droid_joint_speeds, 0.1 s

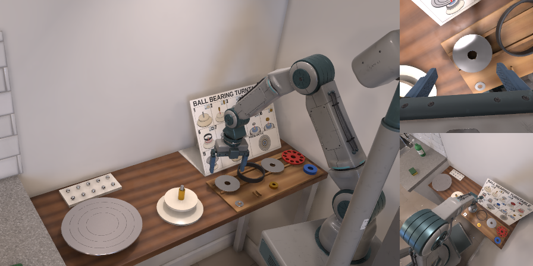R joints -25 33 -3 110 3 35 28, 504 185 99, 1 1 -100, -13 -99 -1, 106. Torso joints 536. Base. Camera -618 807 1060, 77 -34 -54, -34 -93 10

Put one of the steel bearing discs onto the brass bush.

[0.07, 0.21, 0.02, 0.00, 0.01, -0.21, -0.06, 0.04, 0.000, 0.000, 0.000, 0.00]
